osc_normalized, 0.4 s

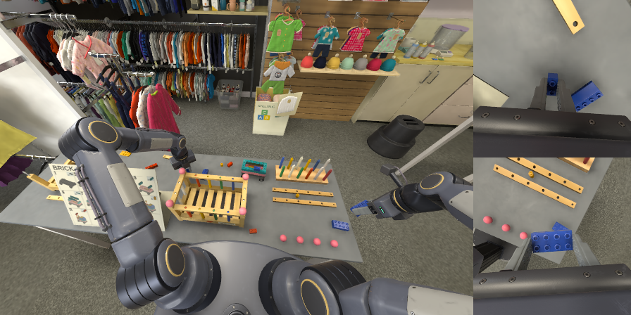R 303 -401 236, 23 12 -97, 49 -87 1, 63. L 508 314 51, 0 0 -100, 62 -79 0, 15. Base. Camera 48 8 769, 62 6 -78, 10 -100 0

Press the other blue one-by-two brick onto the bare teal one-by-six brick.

[0.000, 0.000, 0.000, 0.000, 0.000, 0.000, 0.08, 0.045, -0.220, 0.429, 0.002, -0.005, 0.113, 0.88, 0.000, 0.000, 0.000]
